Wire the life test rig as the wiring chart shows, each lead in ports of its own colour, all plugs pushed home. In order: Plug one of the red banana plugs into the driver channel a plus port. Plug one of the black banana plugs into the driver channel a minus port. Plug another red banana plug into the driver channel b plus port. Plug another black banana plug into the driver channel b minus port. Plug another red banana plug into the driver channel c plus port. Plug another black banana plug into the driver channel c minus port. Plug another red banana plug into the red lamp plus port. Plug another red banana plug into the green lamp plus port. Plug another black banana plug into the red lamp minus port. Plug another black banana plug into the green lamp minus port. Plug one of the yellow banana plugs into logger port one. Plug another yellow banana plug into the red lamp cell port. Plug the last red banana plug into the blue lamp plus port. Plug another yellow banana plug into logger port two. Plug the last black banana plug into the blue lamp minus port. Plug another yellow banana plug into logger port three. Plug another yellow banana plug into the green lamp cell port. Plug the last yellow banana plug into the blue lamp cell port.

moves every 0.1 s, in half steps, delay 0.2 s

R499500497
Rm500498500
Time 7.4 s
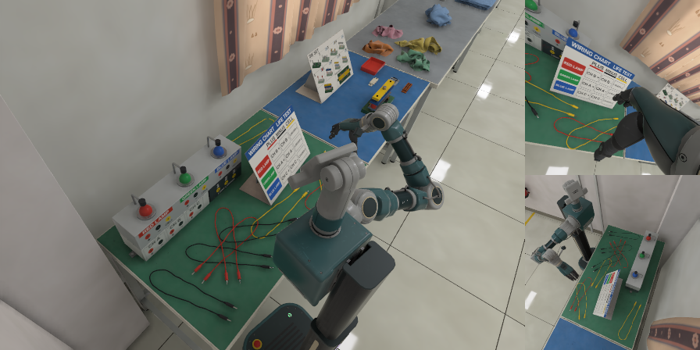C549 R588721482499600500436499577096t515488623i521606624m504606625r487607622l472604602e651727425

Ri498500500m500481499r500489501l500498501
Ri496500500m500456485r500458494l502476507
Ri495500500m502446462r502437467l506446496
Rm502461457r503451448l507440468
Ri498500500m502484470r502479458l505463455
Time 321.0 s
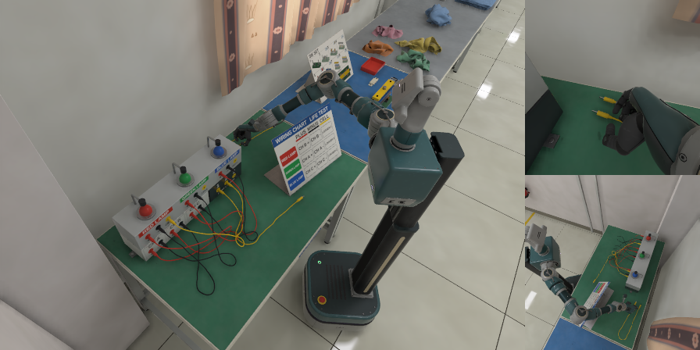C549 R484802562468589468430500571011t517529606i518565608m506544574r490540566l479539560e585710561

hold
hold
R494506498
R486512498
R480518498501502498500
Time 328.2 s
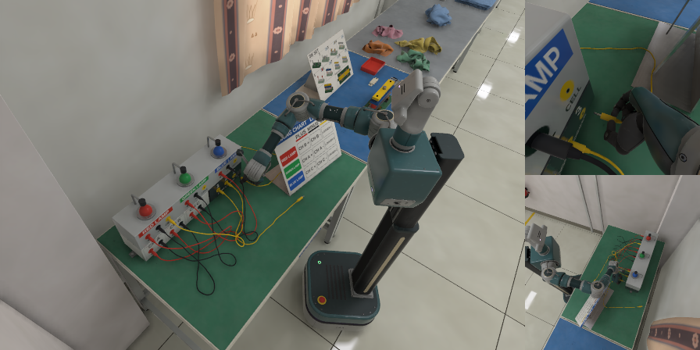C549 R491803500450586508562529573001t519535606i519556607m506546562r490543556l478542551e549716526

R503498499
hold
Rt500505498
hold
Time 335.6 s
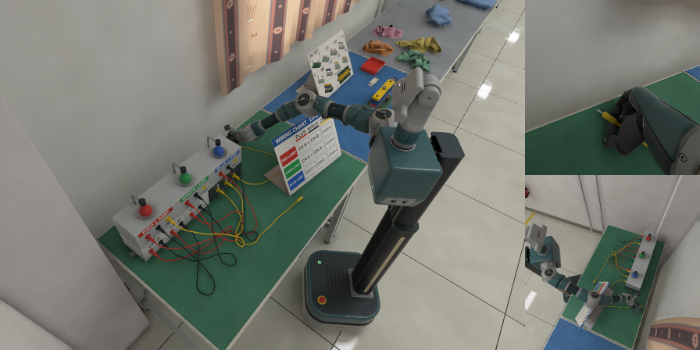C549 R468812571454589495490500599010t517529606i518565607m506543574r490540566l479539560e561721540

hold
hold
Rt500505501i500496501
hold
Rt500504500i500496501
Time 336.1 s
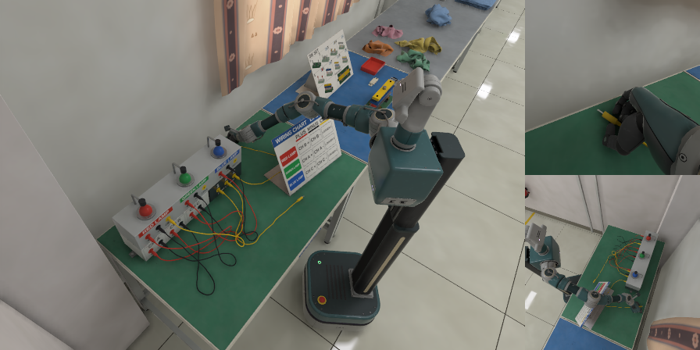C549 R468812571454589496490500599009t517530606i518564607m506543574r490540566l479539560e560721540

Rt500502500i501495501
hold
Rt500502500i501495500
Rt500501498i500498498m500500499r500500499
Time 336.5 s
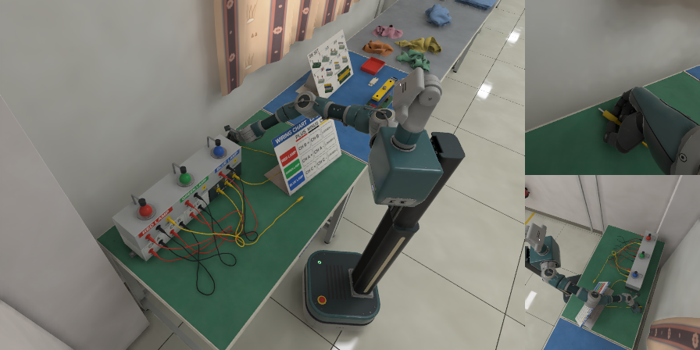C549 R468812571454589496490500600003t518533607i519559608m506543574r490540566l479539560e560721540

Rt500505496i500495496m500500497r500500497l500500498
Rt501509495i501492495l501500497
Ri501493497m500500497r500500497
R503498497t501509497i501492497m500500497r500500497l501501497
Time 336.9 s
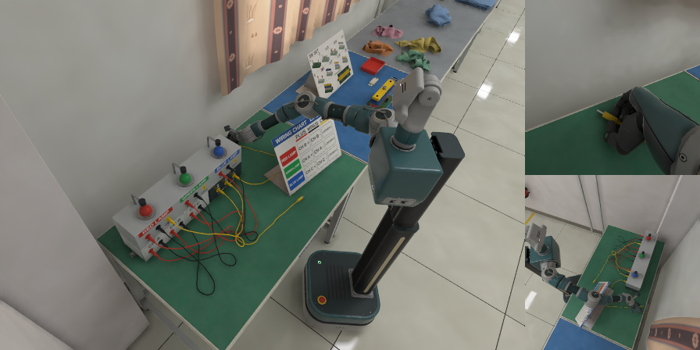C549 R468812571454589496490500600000t518535604i519557606m506543572r490540564l479539558e560722540

R503494497m500500497r500500497
R504486495i501491497m500500497r500500497l500500498
R506478496t501507497m500500497r500501497l500500498
R507470498t501504499i501495498m500500497l500500498
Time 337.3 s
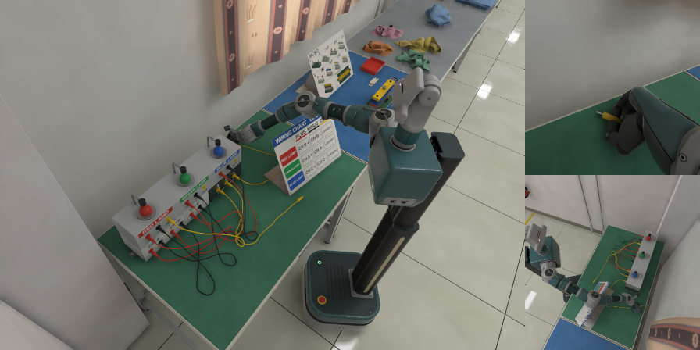C549 R468811570455589495490500599000t517536605i519557607m506544568r490540560l479540555e561721540

R507466498t501503499i501496498m500500497r500501498l500501498
R505470497m500500497r500501498l500501498
Rm500501498
Rr499501499l500501499
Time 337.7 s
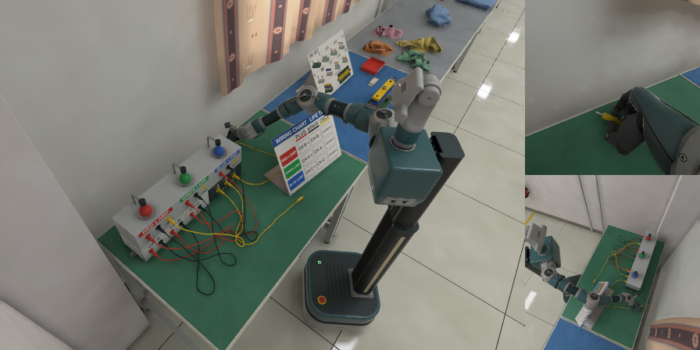C549 R469806570454589495490500600000t517535606i519557608m506544564r490541557l479540552e563716544

hold
hold
R508476496499502497500
R515452492499506497500
R525426487495514496500t501505498r500501499
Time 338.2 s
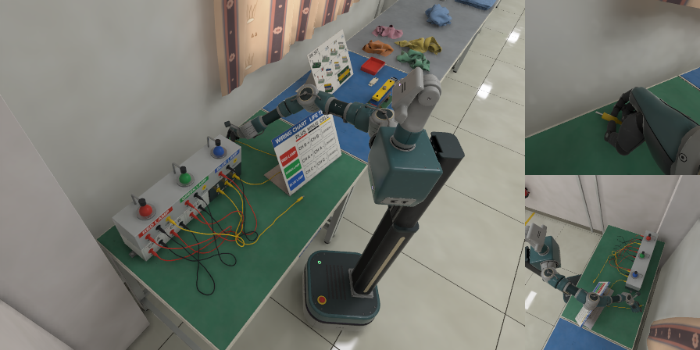C549 R469805570455589495490500600001t517535606i519557608m506545563r490542556l478541551e563715545

R538414481492520493500
R545408479490524491500t502506497i501495497
R549412478489526488500t502507497i501494496e524446524
R554416477485528489500t501508497i501493496
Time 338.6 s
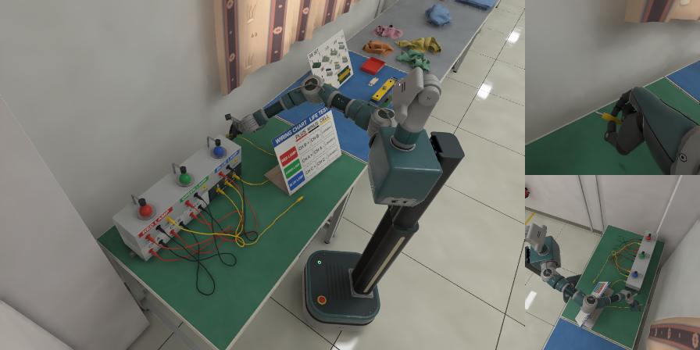C549 R475790568457590496501505600001t517535606i519557608m506545563r490543556l478541551e569704552

R558418477485528489500t501509496i501492496
R564420479482526490500t502510495i502491495
R566424479480526491500
R569430480478528495500t502510495i502490494
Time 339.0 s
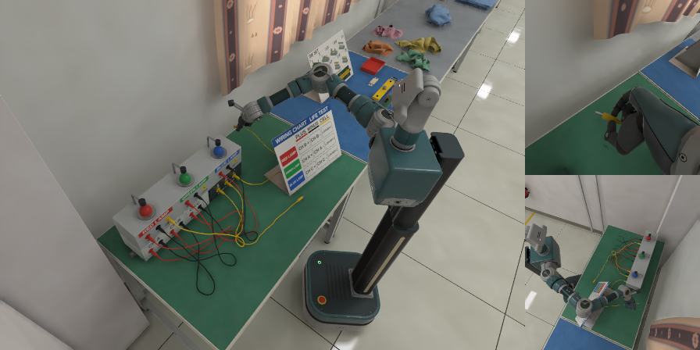C549 R488772563463593494523515596000t517536606i519556607m506545563r490543556l478541551e577695557

R571440483478526497500
R572454486477526501500
R569468489475524505500
R557486493479520506500
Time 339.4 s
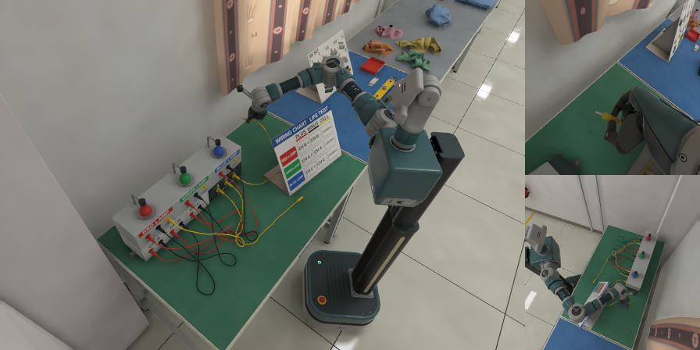C549 R502759559463592486541529586000t518536605i519556607m506545563r490543556l478541551e589692563

R539498498485514506500
R520504498492506504500t502509497i502491496
Rt501505498i501494497m500501499
Rt501504499i500495498
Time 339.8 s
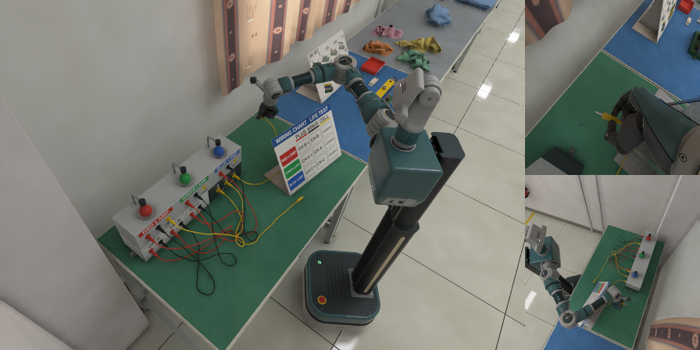C549 R510758559457588481548540578000t518536606i519556608m506545563r490543556l478541551e598694566

Ri500495497
hold
B501502500
B503507500
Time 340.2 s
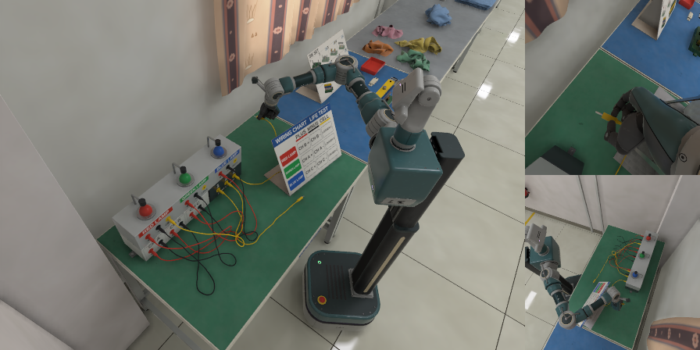C549 R510758558457588480548541578001t518535607i519556608m506545562r490543556l478541551e598694566

B506516500
B509525500
B512534500
B515541500
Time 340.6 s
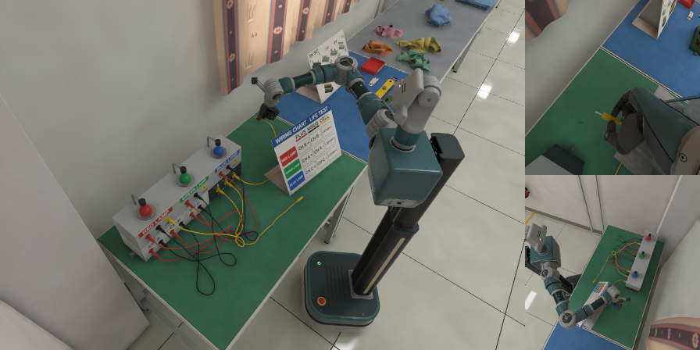C549 R508758553457588480548541578001t518535607i519556608m506545562r490543556l478541551e596694561

B517548500
B520554500
B522560500
B523564500
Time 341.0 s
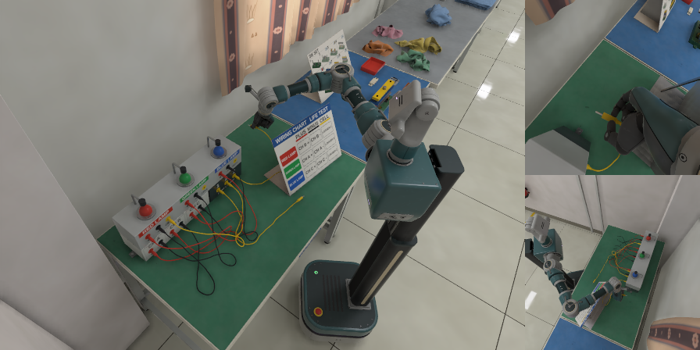C549 R500758534457588480548541578001t518535607i519556608m506545562r490543556l478541551e588694542

B524567500
B525568500
B525568500
B525568500
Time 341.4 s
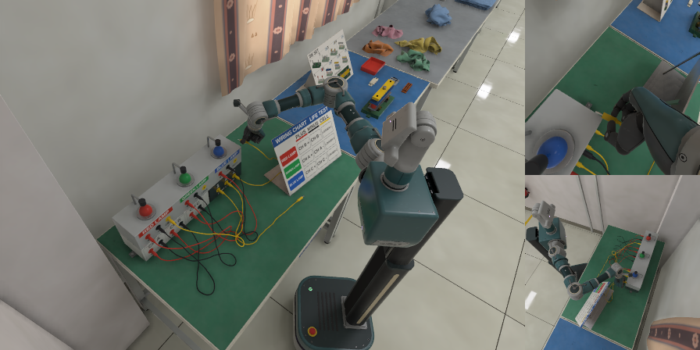C549 R490758511457588480548541578001t518535607i519556608m506545562r490543556l478541551e576694515

B524566500
B523563500
B521559500
B520554500
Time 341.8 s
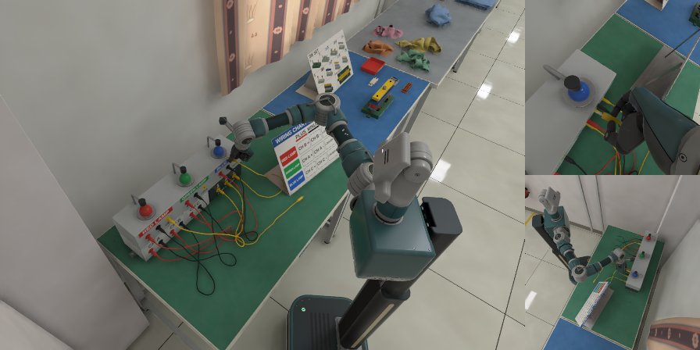C549 R478758484457588481548540578001t518535607i519556608m506545562r490543556l478541551e565694489

B518548499
B515541500
B512533500
B509524500
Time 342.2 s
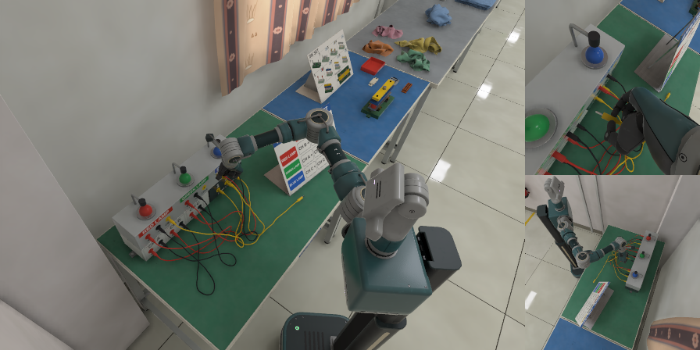C549 R468758461457588481548540578001t518535607i519556608m506545562r490543556l478541551e556694469

B506516499
hold
hold
hold
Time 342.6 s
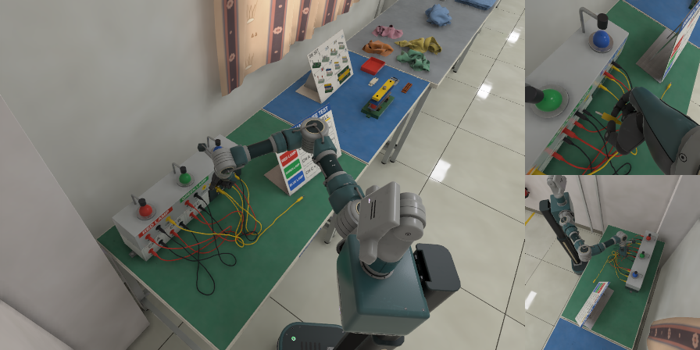C549 R465758453457588481548540578001t518535607i519556608m506545562r490543556l478541551e553694461

hold
R500498494
hold
hold
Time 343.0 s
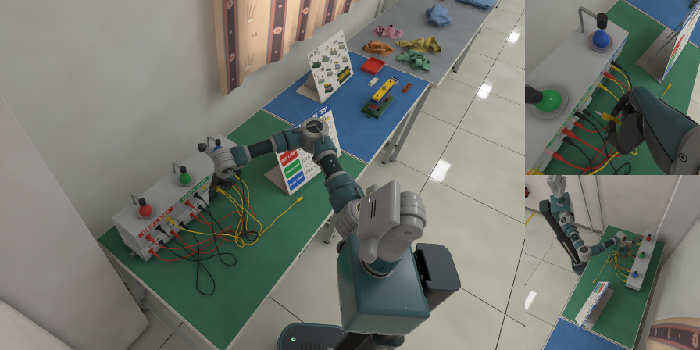C549 R465758454457588480548541578001t518535607i519556608m506545562r490543556l478541551e553694462

hold
hold
R510512501496504505500
R517530506494508513500
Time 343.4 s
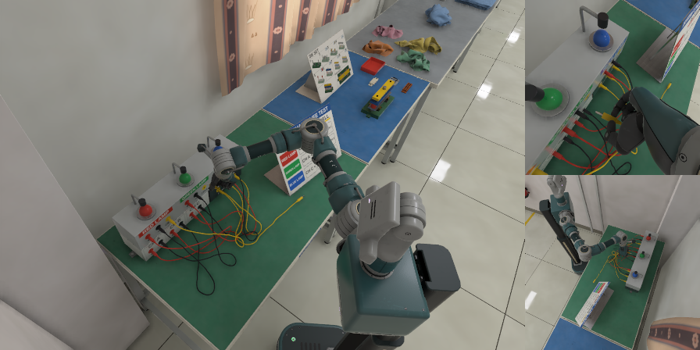C549 R465758454457588480548541578001t518535607i519556608m506545562r490543556l478541551e553694462

R514558515491512520500
R501578521492514525500
R488580525495512522500t502506498i501495497
R480564523497510516500t502507497i501494496
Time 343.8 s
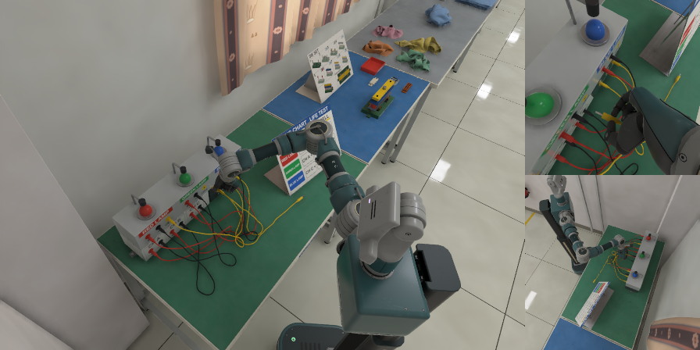C549 R466769457445581480548550572001t518535607i519556608m506545562r490543556l478541551e559698463

R478542516496508511500t502508497i501493496
R483524513498506508500t502509496i502492495
R491510508t502510495i502491494
Rt502508496i502492495
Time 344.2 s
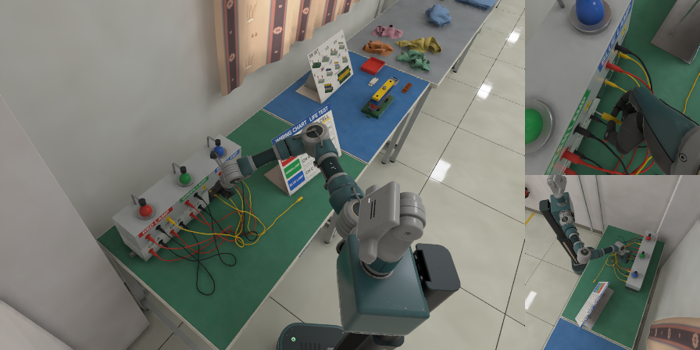C549 R461780462437575482547556568001t518535606i519556608m506545562r490543556l478541551e556700463

Rt501505498i500495497
R503498497t501504498
hold
Ri501495497
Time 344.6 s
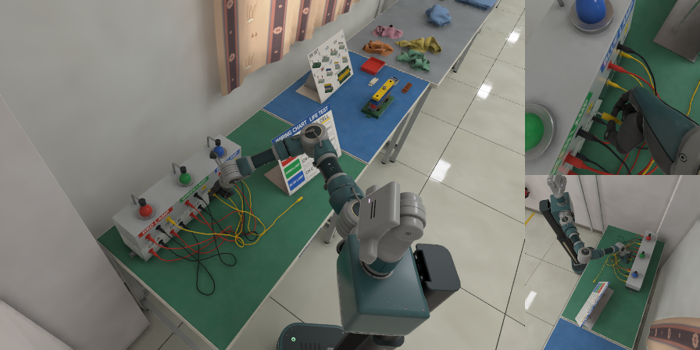C549 R461780462437575482547556568001t518535606i518557608m506545562r490543556l478541551e556701462

R500498500
R496500505500498500500
R494500506
R496500505
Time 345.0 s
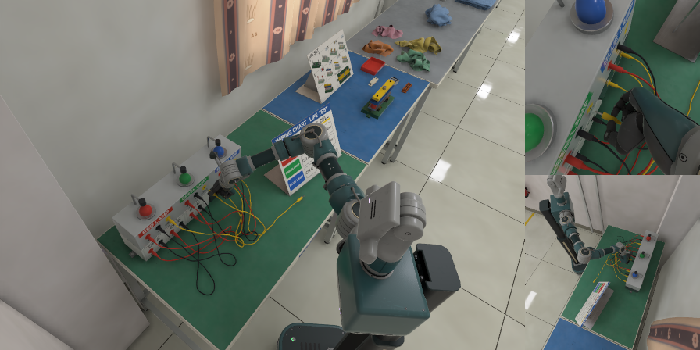C549 R460780463437575482547556568001t518535606i519556608m506545562r490543556l478541551e556701462

R497500503
R497500503
R495498503
R495498503
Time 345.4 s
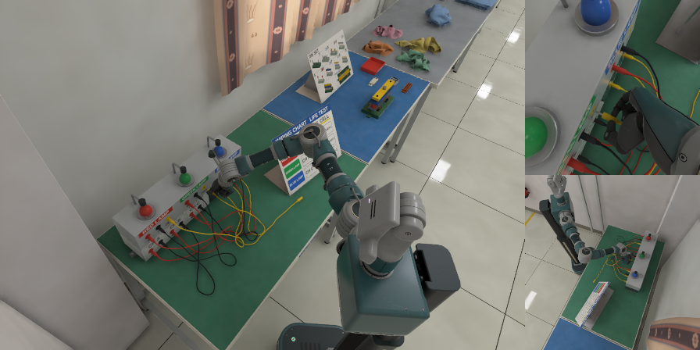C549 R459780464437575481547556568001t518535606i519556608m506545562r490543556l478541551e555701462

R495498503
R497498503
R497498501
hold
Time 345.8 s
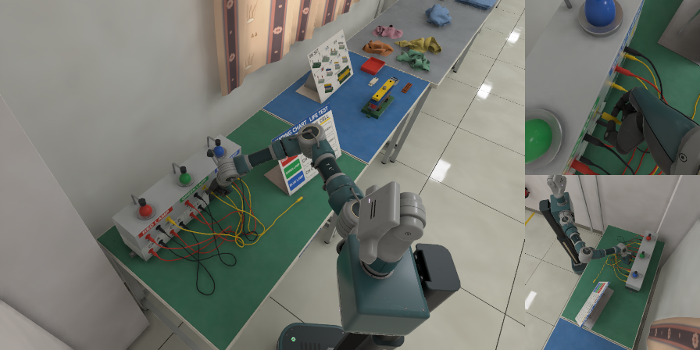C549 R458780465437575481547556568001t518535606i519556607m506545562r490543556l478541551e553701462

hold
hold
R495498503t502508497i502493496m500499501r500500501
R489496507t502510496i502491495
R487496508t502511495i502489494
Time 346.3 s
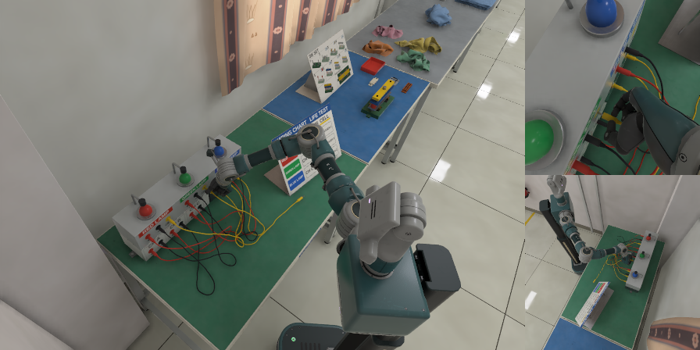C549 R457780465437575481547556568001t518535606i519556607m506545562r490543556l478541551e553701462

R487496506t503513494i502487492r500500499
R488494505t503515492i502485490
R485494506t504517491i503483488
R487496508t504518489i504482487r500501500
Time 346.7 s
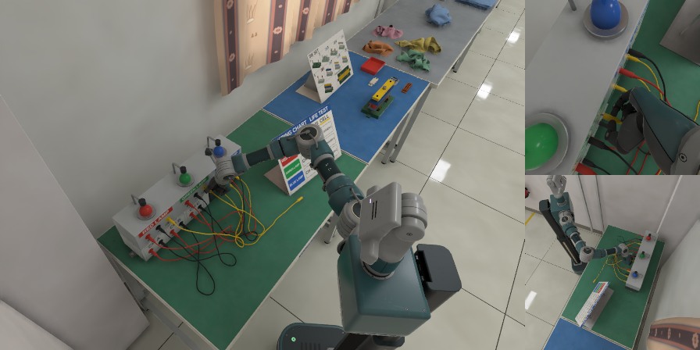C549 R456780467437575481547556568000t517536606i519557608m506545563r490543556l478541551e551701461

R485494508t505520488i505480485m500501500
R487494508
Rt504520487i504480486
Ri505480486
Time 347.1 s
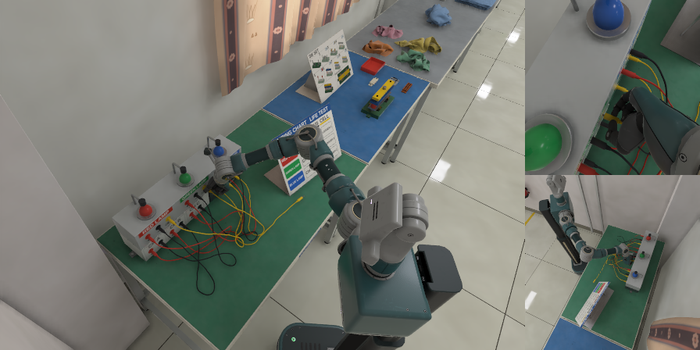C549 R455780467437575481547556568000t516536605i518557608m506545563r490543556l478541551e550701461

hold
Rt503515491i503484490
R498498499t501505497i501494497
R501500496t500499500i500501500
R504500495499498502500t500499500
